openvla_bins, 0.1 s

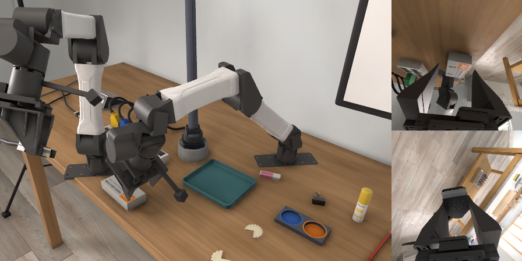R -300 35 628, -15 98 -12, 17 -10 -98, 46. L -142 154 859, -39 55 74, -70 35 -63, 75. Camera 618, 1 -87 -49

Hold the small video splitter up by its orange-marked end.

128 128 128 128 128 128 124 126 134 133 128 128 128 255
